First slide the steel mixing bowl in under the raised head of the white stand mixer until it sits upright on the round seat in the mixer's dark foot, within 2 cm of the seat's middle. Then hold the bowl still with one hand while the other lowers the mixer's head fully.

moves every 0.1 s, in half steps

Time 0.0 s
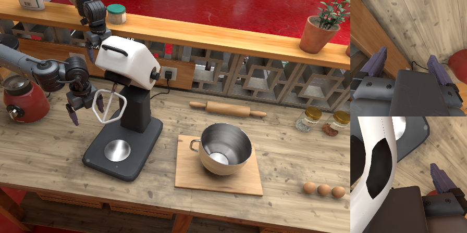C549 R432680397500600500426500433094e349621417 L431670480500600500426500433094e373616550

R500500500500500500460 L500500500500500500460
R504504497496498498460 L505490498499502493460
R508508493489496494460 L514472498498508483460
R512510490484496492500 L523460499497512476460
R510512489482494491500 L531454496496512473473
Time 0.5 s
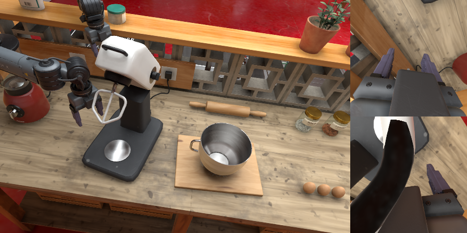C549 R434682395504600491428497431071e347621413 L434664479514599498423509437055e384614560

R508510488481492488472 L540452492496512469500
R506508489481492488500 L550452490497514467500
R505508491483492489500 L556456493499512468500
R505504491486494488500 L555464490500508473500e610472510
R502502492488494489500 L555468490501508476500e548498489
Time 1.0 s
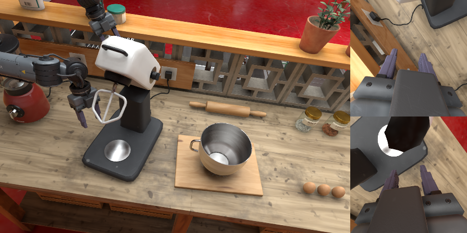C549 R436684393516596476432492427051e340620402 L449652477541591493422531445050e421605571

R498500490486492488500 L566468489501508471500e543502482
R494498490482490486500 L587464489502506465500e586482482
R492494489483490485500 L603462488503504463500
R488490489484488483500 L608466488504502466500
R480484487485486481500 L609470489505500469500
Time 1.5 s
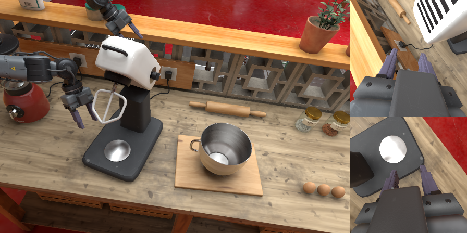C549 R433682390532587463439489422051e333616388 L474642473567574493434556450050e444599565

R475476487486484479500 L609472489504498471500
R468468488489482478500 L610472492506496471500
R464462488495482479500 L609474494505494473500
R461456489502480479500e441444431 L608474495503492477500
R464450488507480479500e435444439 L611472499503492477500
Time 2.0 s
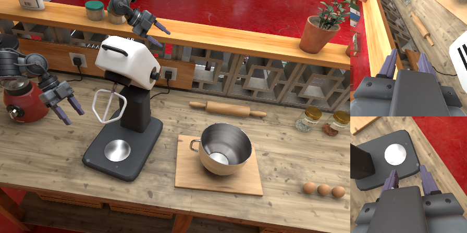C549 R423672387555576466451496413051e319603368 L505635471584554499453572449050e465586555

R469448486511480483500e433454456 L607472502502492479500
R478452486515480485500e434460470 L608468504501490480500
R487458486517482489500 L602466503502488483500e538460457
R491464486515484492500 L596464507501486485500e532464460
R495468488514486494500 L588466509500488487500e529456466
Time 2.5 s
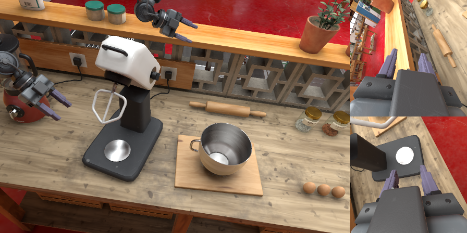C549 R418660384568572486467513407051e303592360 L532626472592539509472579446050e478572543

R498472487516488495500 L581464513500488487500e526454471
R498480490513492498500 L556474509500490491500
R500492496505496498500 L523490503
hold
hold
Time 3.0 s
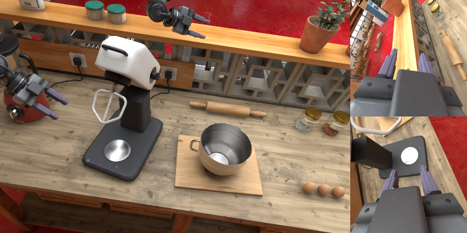C549 R418656382570571495472521406051e299588358 L542622473593534514479581445050e481566539

R500500500
hold
B501500499
B507500496
B517501491
B528502484
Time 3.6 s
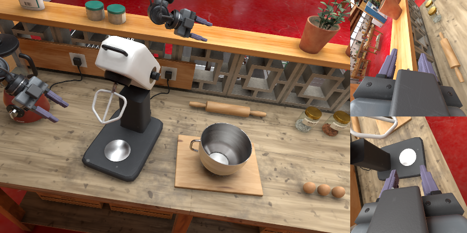C549 R420657378570572494470521407051e300588356 L545622466593534512478581445050e484566535

B539502478
L501498498 B548502473
B555502469
B561502465
B564502463
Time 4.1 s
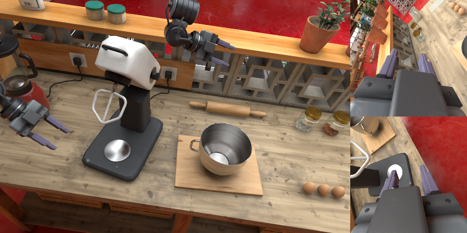C549 R427657349568571485460521411051e306588342 L562622422594534502472581448050e508566500

B565502463
B564502464
B561502465
B556502468
B549501472
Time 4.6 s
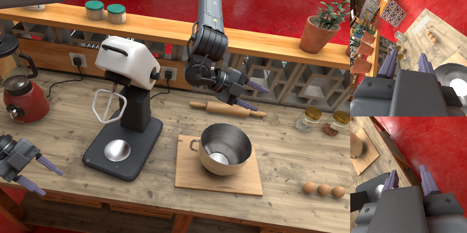C549 R432656315566571477448521417051e311588324 L576622370593534489465581452050e532566453

B541501476
B531501482
B520501488
B509501495
hold
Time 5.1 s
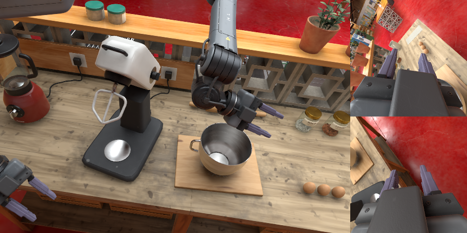C549 R432656302565571473444521420051e312588316 L579622350593534485463581454050e541566431

hold
hold
hold
hold
R506474523505496503500 L504534493500500509500
R512448547512492504500 L508568484500500518500
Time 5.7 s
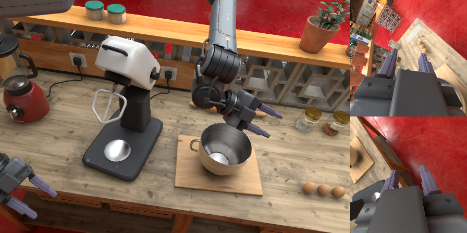C549 R433654305564572475445522419051e312587316 L579625350592537485461580454050e541565431

R517432558515490506500 L511586483499498524500
R517428567517488507500 L512598490498498530500
R520424571517488507500e543470466 L512598504498498535500
R520426574517488507500 L511590513498498535500
R519426573517486507500 L514580525498498535500e500500509
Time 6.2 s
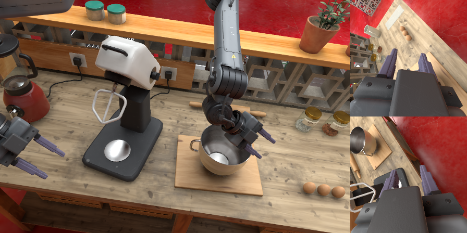C549 R438635322563578493452531418051e321581308 L582650349579560486442565452050e541567427

R519426573517486507500 L513570536498498535500e502494517
R522426575517488507500 L513558545499498536500
R522426575519488507500 L511552553500496534500
R522428575519486507500 L512542560500496534500
R523430577519486507500 L508536563499496536500
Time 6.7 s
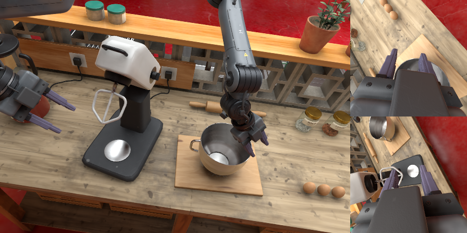C549 R444615342558580513460542419051e339572301 L586666361556582488425543450050e541565433

R524430580519486507500e575444485 L509530565500496534500
R524432580520486508500e570432487 L508526567502496535500
R525434578520484508500e573442495 L505522564502494535500
R526438584522484509500 L504518565502494535500
R527442586525482508500 L500514561503496533500
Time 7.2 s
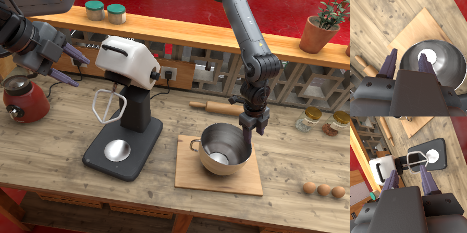C549 R451596364548580536467555423051e360558298 L588673379526596492417518446050e541563439

R526450584527480509500 L501512555502494530500
R522466575525482508500 L498512544503494529500
R520482562523484507500 L497510537504496527500
R517496549522484509500 L494508529503496524500
R512506538519486507500 L495506522503496520500
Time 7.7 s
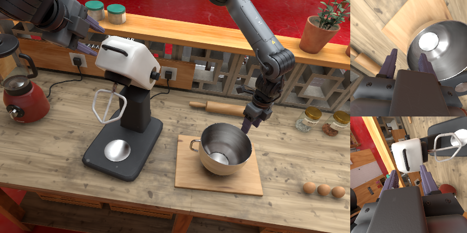C549 R457588383534572561474569432051e375560302 L588676391500600496418498443050e541565436

R505506521512492504500 L498504512502498513500
R502504505 L498502504500500504500
hold
hold
L497530501500500500492
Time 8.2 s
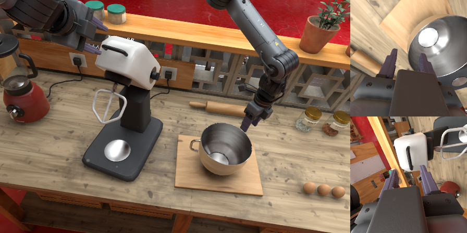C549 R458589386530569565476572435051e377562304 L587676393495600496419494442050e541567433

L495560502
L492570503501500498500
L496560503
L499550502
L498538499
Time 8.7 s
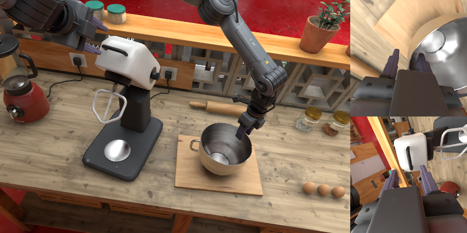C549 R458589386530569565475572435051e377562304 L586692393495600497419494442042e537577425

L501520498
L503506499
L500500500
hold
hold
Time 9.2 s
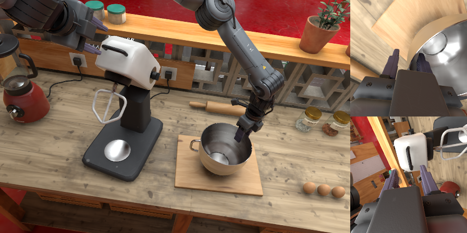C549 R458589386530569565475572435051e377562304 L586695393496600497419495442042e536579423

L500500500500500500460
L500500500500500500460
L500500500500500500460
hold
L500500500500500500469
hold
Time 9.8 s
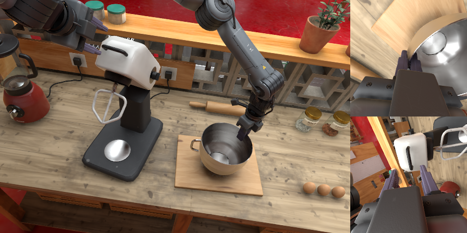C549 R458589386530569565475572435051e377562304 L586695393496600497418495442008e536580423

hold
hold
L499496497499500502500
L492480489499502502500
L481462476498506504500e515462523
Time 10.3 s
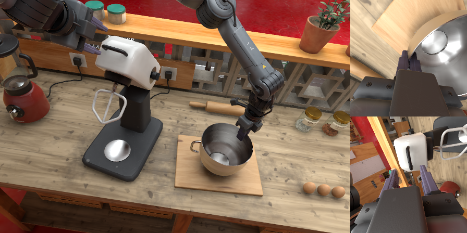C549 R458589386530569565475572435051e377562304 L585693392497600498418497443008e537578424

L463454458495510504500
L446454443495514504500
L430466435497518505500
L425476432496518507500
L418486433496520507500
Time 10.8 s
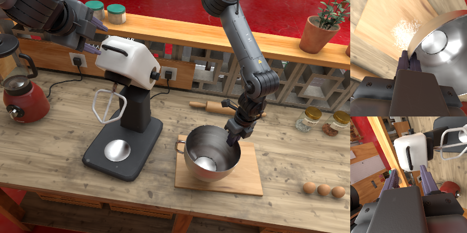C549 R458589386530569565475572435051e377562304 L568684376495600498410495456008e540571428

L415492438496520507500
L412496443498520508500
L409496446497522505500e499506477
L406496451497522505500e499502477
L404498459497522510500e496506478
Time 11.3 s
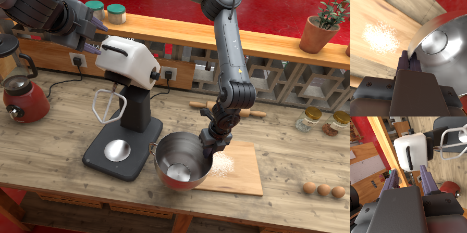C549 R458589386530569565475572435051e377562304 L542684362493600499403493476008e539572423

L401498465497522510500e495510479
L402498472499522506500e494512481
L397498481499524506500e494512477
L396498489498526508500
L399498499498526508500
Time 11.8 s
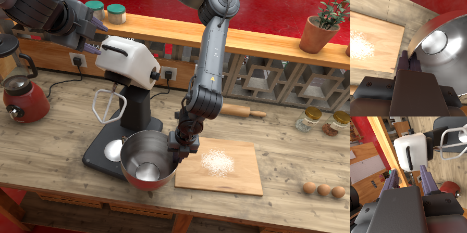C549 R458589386530569565475572435051e377562304 L515685357491600500400491499008e537575417

L404500511500524509500
L417502518501522507500
L438502520499518506500
L467498512
L488496505502502505500
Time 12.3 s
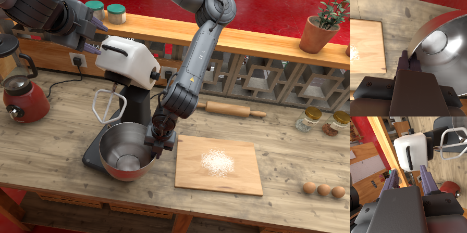C549 R458589386530569565475572435051e377562304 L498686361489599501402489514008e535578417

hold
hold
R507518517500500500490 L478498516502508505500
R515536532500498500500 L457500532501514507500
R516542540 L446502548501516507500
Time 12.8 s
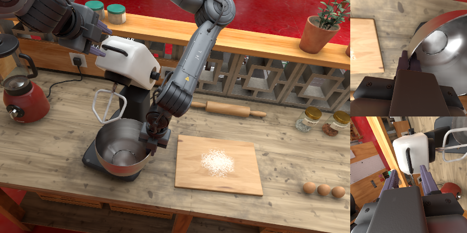C549 R460595390530569566476572435051e379564305 L492686366488599502403488521008e535579417

R515540537498498499500 L451502556502512505500e501502516
R514536534 L460506556502506505500e502500519
R512530529 L473508547
R510526523 L485510533
R509520518 L492514520502502505500
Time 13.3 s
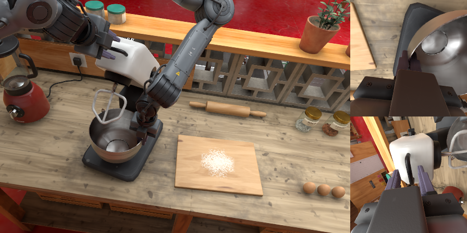C549 R464603399529570565477571434041e385569310 L484689378488599503404487525008e535580422

R504512509
L499500502
hold
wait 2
R502500501
L497496501
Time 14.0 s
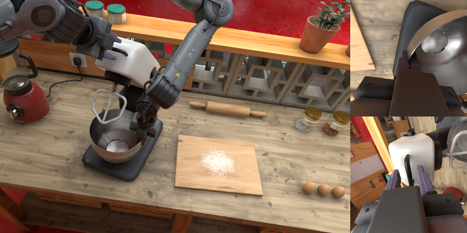C549 R464604399529570565477571434041e386570310 L484690379487599503404487526008e535581423

hold
hold
hold
L498500499500500500512
hold
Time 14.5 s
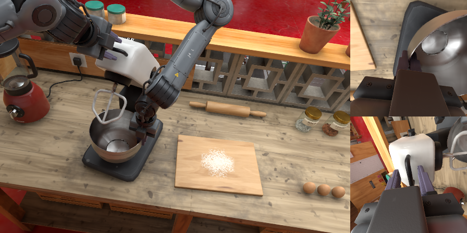C549 R464604399529570565477571434041e386570310 L484690379489599503404489526008e535581422

L497500501
hold
hold
hold
L502498501
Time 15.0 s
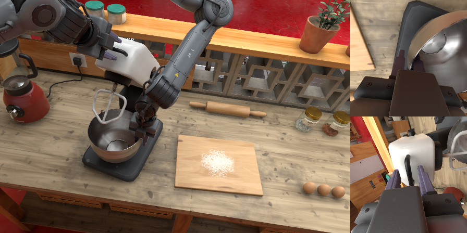C549 R464604399529570565477571434041e386570310 L484690379488599503404487526020e535581423

L500492500503498511500
L496484500506498523500
L496478500506500528500
L493478501506500528500
L492478503508500529500
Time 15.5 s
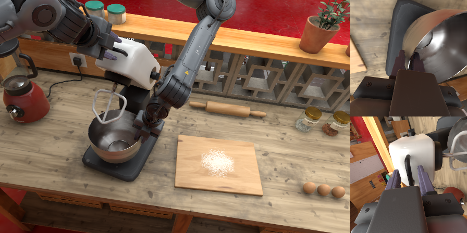C549 R464604399529570565477571434041e386570310 L482686379467594509409466524020e536578425

L495480502507500526500
L497488501503500515500
L497496501
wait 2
R500500500500500500460 L498500499500500500497
hold
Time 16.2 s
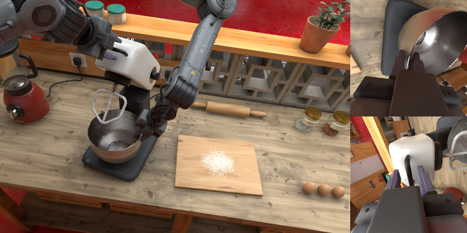C549 R464604399529570565477571434041e386570310 L482684379458590511413457523020e537577425

hold
L499500502501500503497
L499500502500500500497
L500500500500500500500
L498500499500500500497
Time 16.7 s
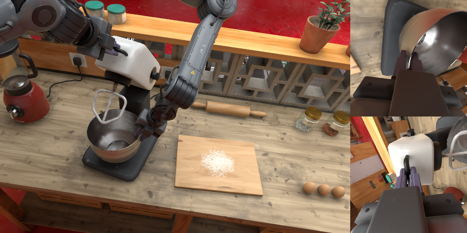C549 R464604399529570565476571434011e386570310 L482684379458590511413456523014e537577425

hold
hold
L499498502501500503497
R496504491504500497500
R489516474509500496500
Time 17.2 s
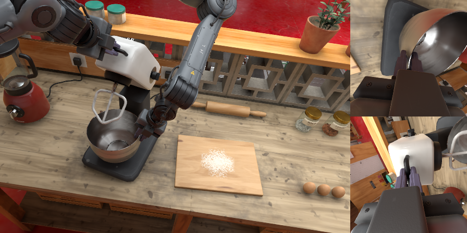C549 R464605399530569566476572435011e385571310 L482684379458590511413456523013e537578425

R482534452513500496500
R477550436519500494500
R475560431521500495500
R476566433521500495500e420538493
R478570439519500494500 L500500500
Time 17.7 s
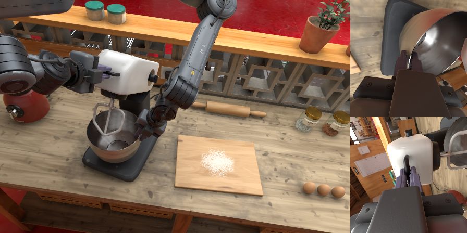C549 R459616384534553578482585450011e364583307 L482684379458590511413456523013e537578425

R479576442519502494500
R482578448521502495500
R482582452521500495500 L499500502500500500497
R485586459521500495500
R487588464521502495500
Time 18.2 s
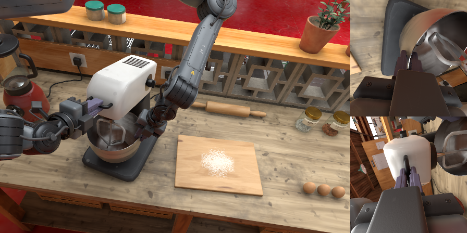C549 R454636371537533587489594469011e354592311 L482684379458590511413457523012e537578426

R490584472518502496500
R490576479516500495500
R494566486513500496500
R496556491510500498500
R497538496507502499500
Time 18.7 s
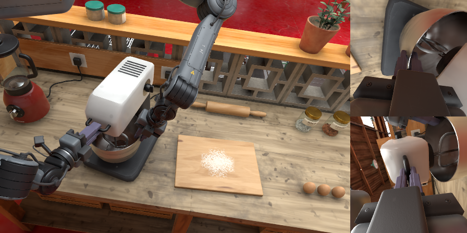C549 R452654365539517591495599484011e361598316 L482684379458590511413457523012e537578426

R498518499
hold
R499510502499500502500
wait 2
R499510502499500502511 L498500499501500503512
hold
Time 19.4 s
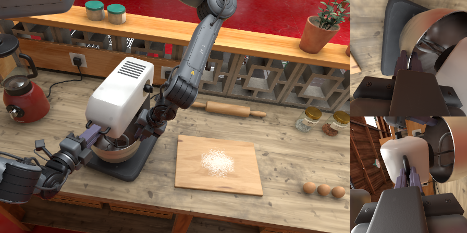C549 R452656364539514591496599487011e362598316 L482684379458590511413457523012e537578425

hold
hold
hold
L500500500
hold
hold
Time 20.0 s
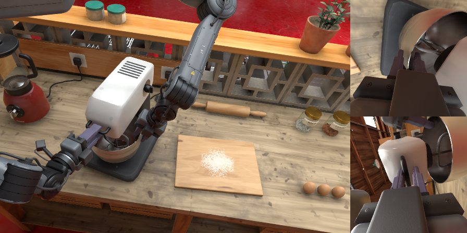C549 R451657365539515591495599486022e362598317 L482684379457590511413456523024e537578425

hold
hold
L502500501
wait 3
R491490475500500500540 L513474498500500500540
R478482450500500500540 L529444492500500500540
R476476438500500500540 L546430485500500500540
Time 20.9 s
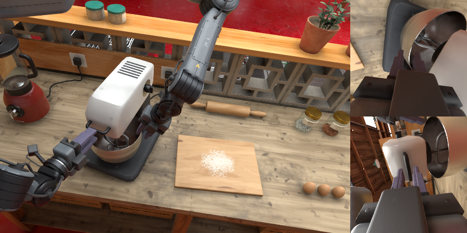C549 R448654358539515591495599486022e361596314 L486676378457590511413456523030e538574427

R477476441500500500540 L556430488500500500540
R478476443500500500540 L561432487500500500540
R478478450500500500540e491466478 L560440484500500500540e511462506
R484484462500500500538e493472483 L549456487500500500530
R491490475 L533472492
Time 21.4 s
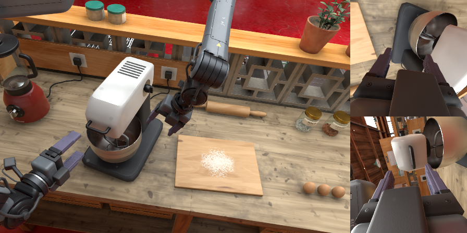C549 R443649344539515591495599486079e358588308 L501660374458590511413456523081e541564431

R496496491 L517486498
R499498497
hold
hold
hold
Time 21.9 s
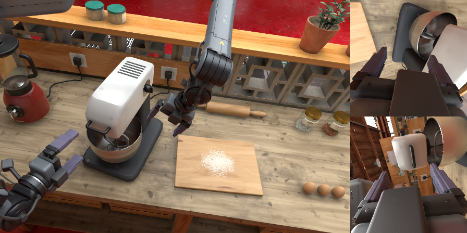C549 R442648344539515591495599486094e358587308 L502659374458590511413456523094e542563431

hold
hold
hold
hold
hold
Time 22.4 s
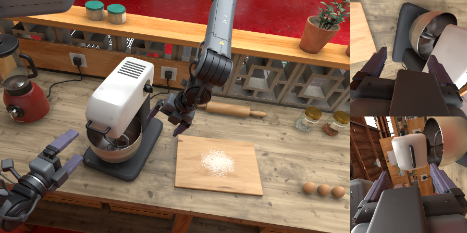C549 R442648344539515591495599486094e358587308 L502659374458590511413456523094e542563431

done
